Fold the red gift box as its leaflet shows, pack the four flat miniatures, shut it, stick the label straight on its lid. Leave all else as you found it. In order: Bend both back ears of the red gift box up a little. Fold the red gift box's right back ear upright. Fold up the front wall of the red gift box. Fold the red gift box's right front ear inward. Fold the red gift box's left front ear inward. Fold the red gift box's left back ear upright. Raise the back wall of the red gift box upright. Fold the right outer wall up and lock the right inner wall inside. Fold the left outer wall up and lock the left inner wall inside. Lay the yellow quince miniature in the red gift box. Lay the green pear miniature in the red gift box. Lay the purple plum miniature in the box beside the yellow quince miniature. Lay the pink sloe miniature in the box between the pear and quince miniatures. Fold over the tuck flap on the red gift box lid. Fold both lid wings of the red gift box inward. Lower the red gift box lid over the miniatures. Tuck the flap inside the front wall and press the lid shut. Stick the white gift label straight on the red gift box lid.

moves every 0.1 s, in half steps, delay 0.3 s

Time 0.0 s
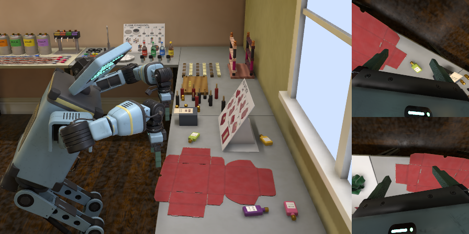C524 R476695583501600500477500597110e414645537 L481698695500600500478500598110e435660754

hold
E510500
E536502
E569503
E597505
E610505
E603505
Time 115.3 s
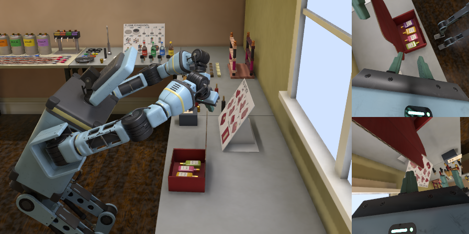C524 R537667641533579552416500554000e461651571 L521673678487583446419522555040e465658739

L525538481489470518500
L525542481489470520500
L525542481489472518500
L523540483492474516500
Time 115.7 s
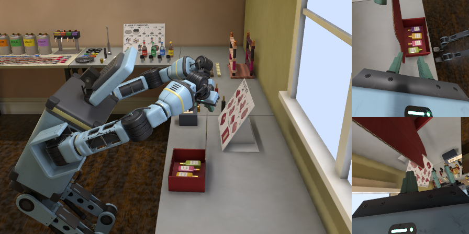C524 R537667641534579551416500554000e461651571 L526679673489577438406513533040e467663738

L516532487494478514500
L510518492
hold
L500500500500500500500
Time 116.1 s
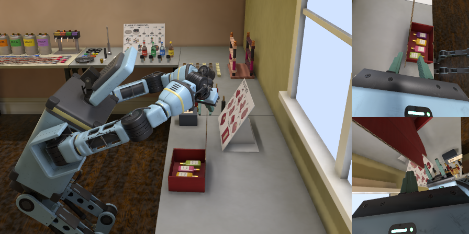C524 R537667641534579551416500554000e461651571 L532689669493571430401500510040e468670739

hold
L500502498
L499516482
L499532464
L499542454
R502504500 L500546452
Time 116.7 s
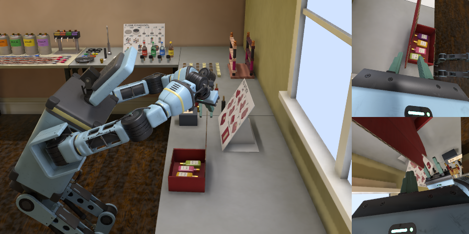C524 R537667641534579551416500554000e461651571 L532690669494571430400500509040e468671739

R504522500e498502492 L499542456
R506542498e504516486 L499532464500500500460
R508550494e507524482 L499518480
R508546496
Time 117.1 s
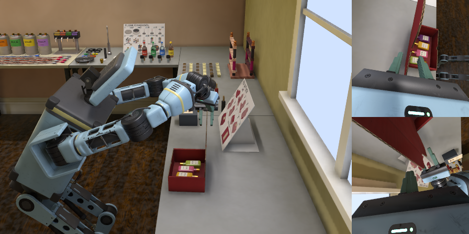C524 R538667641534579551416500554000e461651571 L532698659493571430400500509040e470675735

R504528498
R496510500
R474498501
R450496504
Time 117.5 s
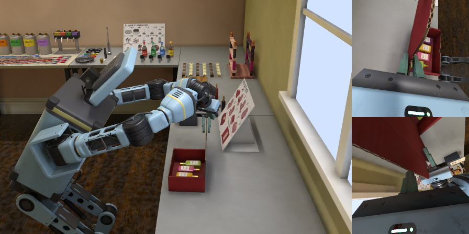C524 R539677640534579551416500554000e462655568 L532703654493571430400500509006e471677733

R436504504
R434514506e484490451
R442530506502500502500
R450546504
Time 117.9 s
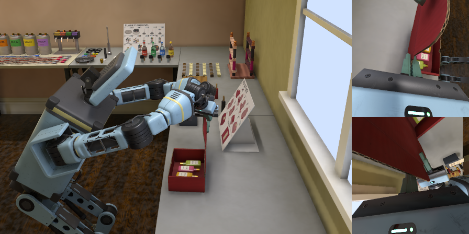C524 R534678641534579551416501555000e461655563 L531703654493571430400500509003e471677734

R466560503
R486566502
R502564500e506524496
R512556500
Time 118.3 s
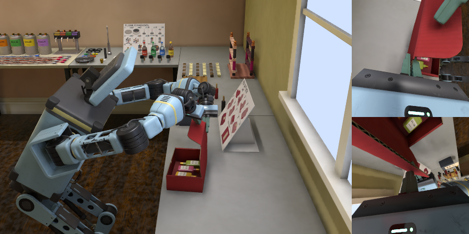C524 R522684642535578552417501555000e458656553 L531703654493571430401501511003e471677734

R510538500
R504516500
R494478500
R490446498498500500520 L500500500500498500527
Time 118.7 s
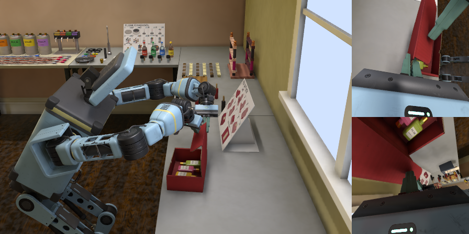C524 R522696642534578552416500555000e459661551 L531703654493571430401501510003e471677733

R505426484500502498500
R519426465502504498500e486470492 L500496502
R524452437504508496500e481486465 L503478522
R525480413508510494500e476508439 L505454546
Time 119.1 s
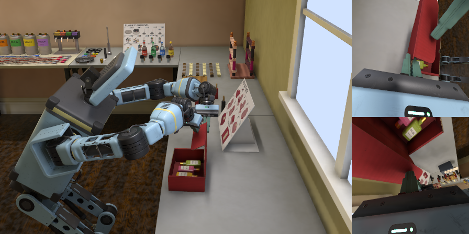C524 R521689642534579552416500555013e458657551 L532703655494571430400500509011e471677734

R523494401508510494500e472518431 L508438562498498500500
R523498399508510494500e468518433 L510434568498496500515
R523496403508510494500 L518458553496484500500
R523498403508512494510 L529486535492470500500
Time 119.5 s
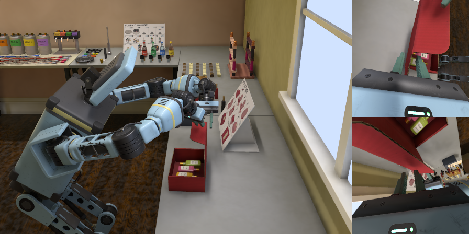C524 R526680626540575553420500560020e453657540 L532696662494571430400500509030e469673737

R521508405506518494500 L533502525492466500500
R517518410506524492500e460516447 L533504521492466498500
R508528430506530492500 L533506521490464498500
R502538448504534494500 L531506521490464500485
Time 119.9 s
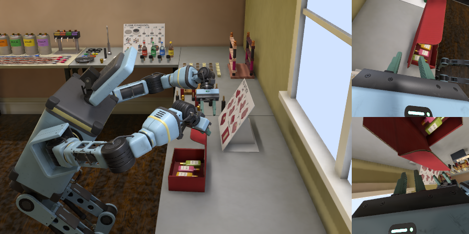C524 R531680604548570553426500567030e445662527 L537688672506568427400500493045e466672743

R501542460502534494500 L523508519494464498500
R501542462502534494500 L516514514496464498500e477494535
R497542462502534494500 L504516510496464498500
R495544462504536492500 L496518508496464498500
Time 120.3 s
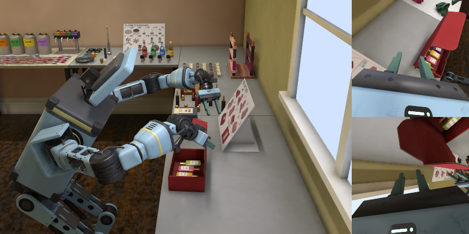C524 R532687589563565542443501582030e438665518 L544690676526563427406500466032e462674751

R497542462504536492500 L492522508498464498500
R497542462504534494500e492512492 L494522508500464498500
R497540466502530496500 L494522506498464498500
R499536472500524496500 L492522506498464500500
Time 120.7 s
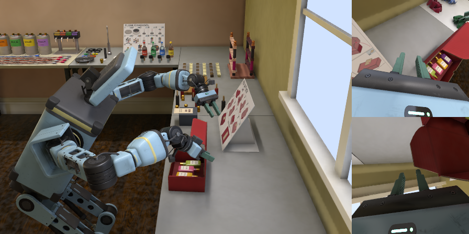C524 R532695582574561528464501593030e434667515 L545693679545561434417500444030e457672757

R501516484500514496500 L492522508498464500500
L492520510498462498500
L492522510498462498500
L492522510498464498500
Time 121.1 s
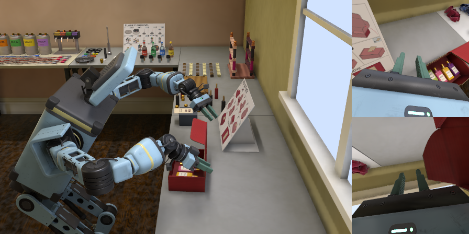C524 R531704574581557511487500599030e433671513 L543698680563559450438501422030e453669761

L492518508498468500500
L494514508498472500500
L496508504
L498504500500496500500
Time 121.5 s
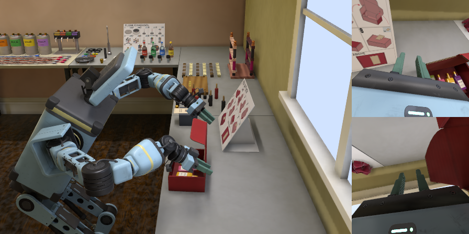C524 R531704574582557510488500599030e433671513 L541703682575558469461501408030e453670761

L500500500
hold
R498500504 L500500498e500492498
R495500518500502500500 L496500486500500498500
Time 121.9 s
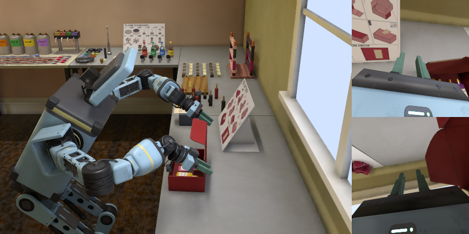C524 R531704574582557510488500599030e433671513 L540705683578557476470500405030e454671760

R491500532 L491500476500502498500
R477502529 L477500481
R461502523500496498500 L462500489500504498500
R449502534500484500500 L447500478500516498500
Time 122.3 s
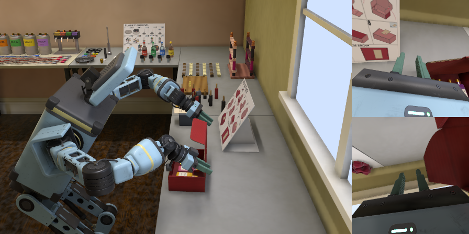C524 R530704576582557509489500599030e435671515 L540705681578557476470500405030e455670759

R447502546500474500508e480496487 L439500464500528500509e483498517
R462502549502466496500 L453500459498534498500e483500517
R481502537504464494509 L473502465496536494511e483504517
R493502526504462494500 L489500474494538494500
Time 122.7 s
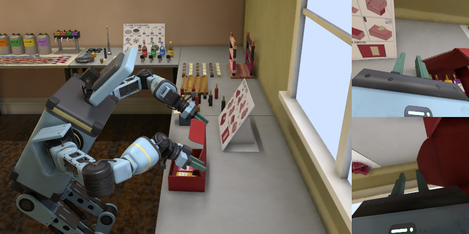C524 R522704583581556514482501598029e432671512 L531704677577556470463501407029e452670763

R499498518504462492507 L497498482496538494507
R502498514504462494500 L500496486496538494500
R504496512504464494506 L500496486494538494506
R508496512504466494500 L504496486494534496500
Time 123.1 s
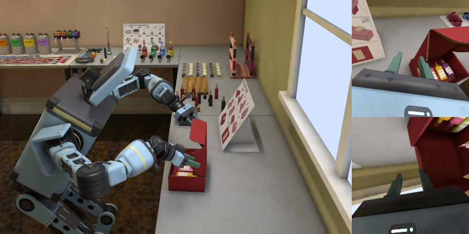C524 R518704590577552537456500590049e427672509 L525705671568552448439500421049e448671766

R510498514502470496500 L508498486496530496500
R511498516502472496505e514516506 L509498482496528496505
R511498516504470496500e518544507 L507498482496530498500e518554489
R511498516504468496504e524552513 L507498480496532498504e522562485
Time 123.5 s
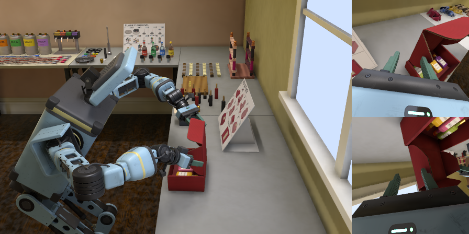C524 R519703592566548558434500575055e427671509 L526704668553548430420501439056e449671766

R511498518504466496500 L507498480494534498500
R511498522506464496500 L507498478494536498500
R511496524506462496500 L507498476494538498500
R509496524506462496500 L505496474494538498500
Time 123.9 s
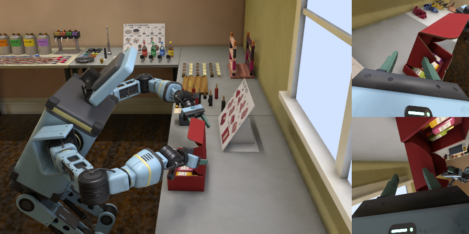C524 R522703595554545571421501561064e430678510 L528704665539545420410501456064e452679764

R509496524506462498500 L503496472494538498500
R507498524504464498496 L503498472494536498496
R503498528504468498500 L499500470496532500500
R499498530502474498490e537500541 L495498472498526500490
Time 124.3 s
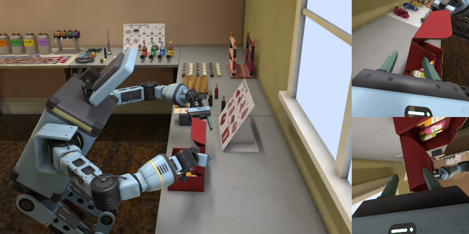C524 R524702600530540587405501532064e441689520 L530703659512540409401501487064e461689752

R495500522500486500500 L491500482500514498500
R490502512500496498490 L488500492500504498490
R478504505498500488500 L480504499500500488500
R470508503497500476500 L470508503499498476497
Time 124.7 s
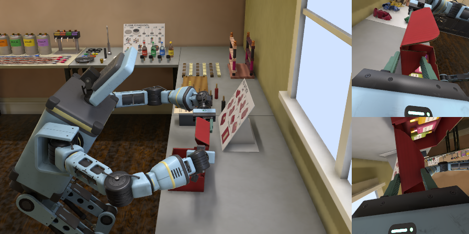C524 R525701606510537592401501510050e448690528 L529702653491537408400501510051e467690742

R466510505497500468500 L466510505497500468500
R466512505497500464500 L466514503497500464500
R466514503497500462500e461510465 L468516503495500462500
R466518503497500462500 L468518503495500462500
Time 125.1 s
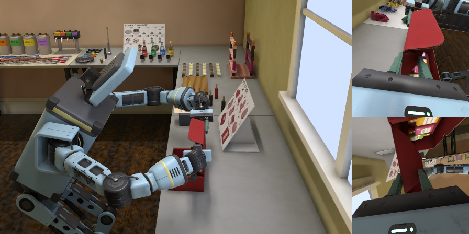C524 R520703607514537592401514509041e443693522 L524703653496537407401514510038e462693749

R468520503497500464500 L470520503497500464500
R470522503497500464500 L470524503497500464503e469518531
R472526503497500462500 L474526501495500462500e469520529
R474526503497500462500 L476526501495500462500
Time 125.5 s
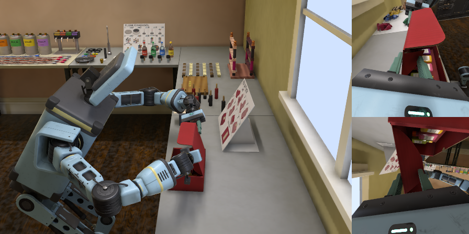C524 R513706608525534591410542509041e435696515 L516707654506534406410542509038e455698758

R476530503497500464500 L478528501495500464500
R480530503497500464500 L480528501497500464497
R484528501497500468500 L484528501497500468500
R488524502497502474500e480520495 L486524502497500474500
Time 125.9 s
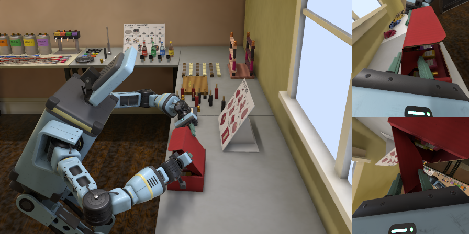C524 R507710609533529590423564508041e429700512 L511711655514529405423564508041e450701762

R494514500498502486500e490508498 L492514500498500486500
R500504500500500496500e498504500 L498506500
Re502502502
hold
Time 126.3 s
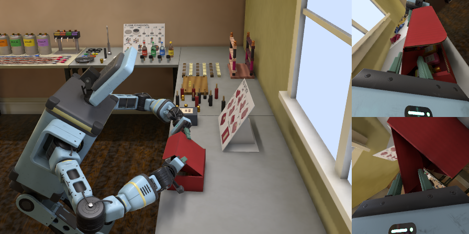C524 R503716609540522589441581506041e423706510 L507717655521522405441581506039e444708765

hold
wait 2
R502502502
hold
hold
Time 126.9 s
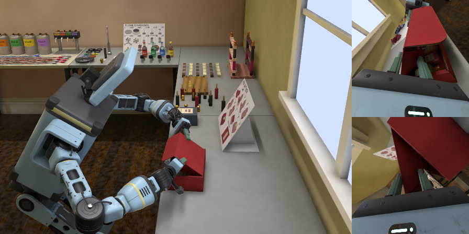C524 R503717609540522589443582506041e423707510 L507718655521522405443582506039e444708765

hold
R497496474500500502505
R490492446500502506540
R486490432498504510540 L500500498
R486492438494504514500e465462473
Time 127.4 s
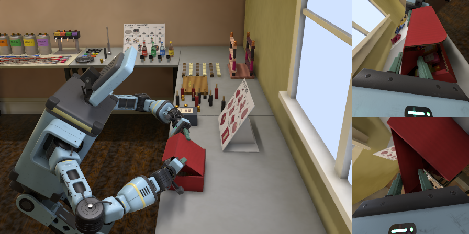C524 R503717609540522589443582506040e423707510 L507718655521522405443582506039e444708765

R489488466487506520500
R490484498483508527500
R490484510481510529500
R490484512479510529500
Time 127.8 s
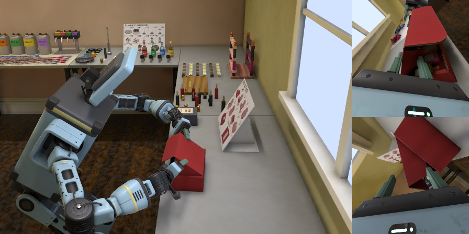C524 R500715596540527588437578505086e415702505 L507718655521522405443582506039e444708765

R488484512481510529500
R488482510481512529500
R488482510481510529500
R490482514481510529500
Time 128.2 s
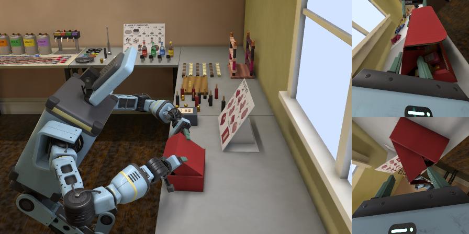C524 R498711597538549579421561500086e419689504 L507718655521522405443582506039e444708765

R493486528481510531500
R497490544481510529500
R502496562483510527500e572460554
R506502574483510525500
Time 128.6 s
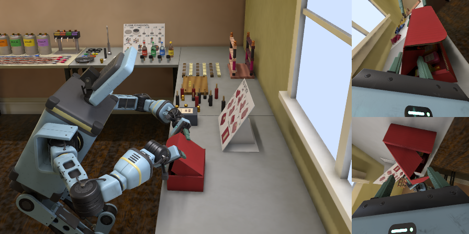C524 R495707599532565569410544500086e425684507 L507718655521522405443582506039e444708765

R509504580485510524500
R509504582485508522500
R509502580485508522500
R510502578487508522500e557472592
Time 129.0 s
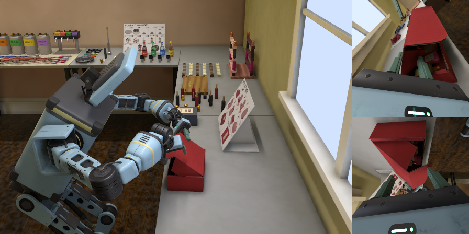C524 R495706612521579558403524503086e441676519 L507718655521522405443582506039e444708765

R508504576487508522500
R506506570489508518491 L500500506498500500507
R506512558494504510500 L497494528500500502500
R507518546496502502487 L496492554502502506490
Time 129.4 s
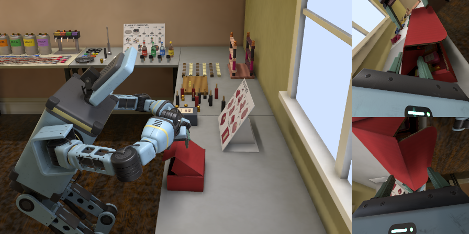C524 R498707633508588547400505508086e458670543 L507718655521522405443582506039e444708765

R505518528498500492500 L510498568504504508460
R506518512498500484500 L532506569506504512462
R506510502500500488500 L551516540509506520500
L564520506515510526500
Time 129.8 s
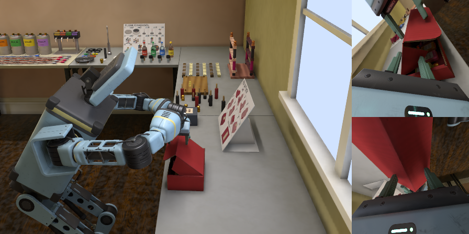C524 R499710645504591542401499511066e462670554 L507717663519523405440580508031e440707769

R502502498 L570524490517512531500e578480434
L570524490517510531500
L564520492517508529500
L560520492517508529500
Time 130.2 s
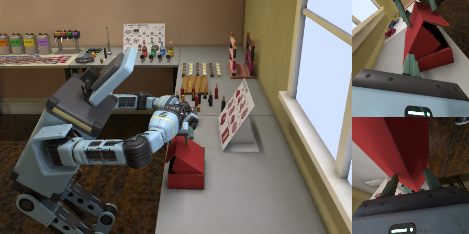C524 R500711645510590542401506511066e462670554 L518720670508534406429568518000e451705760

L550522486515508524500
L541524477511506518500
L535526473509506516500
L521528459508504512500
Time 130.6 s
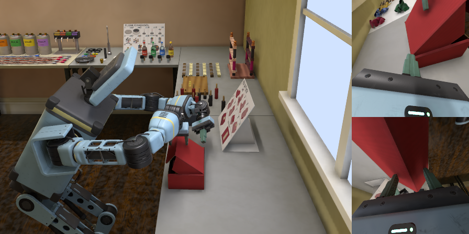C524 R500712645510590542401506511066e462670553 L532725668493545411418547531000e466700741

L502532436
L488528436
L484514445
L489504466
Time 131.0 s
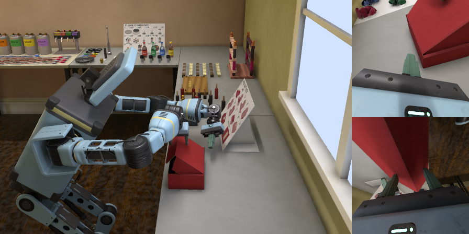C524 R500712645510590542401506511066e462670553 L538731659484549415415536537000e472699723

L496500486
hold
hold
R504504508498498490497e500490502 L496500514500496500500
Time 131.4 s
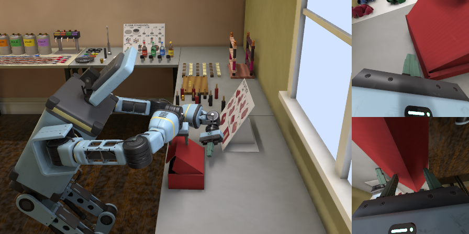C524 R500712645510590542401506511066e462670553 L535734649484550415415536537000e472701723

R505506516499494480490 L491500526502494500500
R505508516499496472500 L493500522500496500500
R506512510497498470496
R506514502497498468500 L500500498
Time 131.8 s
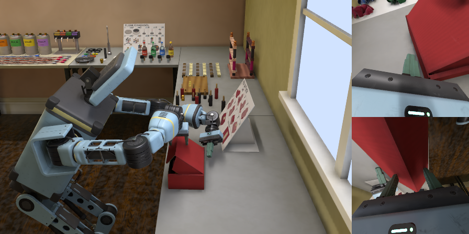C524 R500712646512590541401509510064e462669554 L535733650485550415414536536000e471701725

R502518500499500468497
R496522500499500468500e496494494
R492528500497500470503
R490530500499500474500
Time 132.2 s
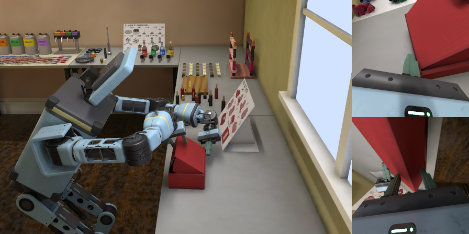C524 R501714648534585540406534507051e461667552 L534733653487550414413536534000e470702729

R490526500501500482509
R490520500500500500500
R490512498499500520511
R486508496501500530500
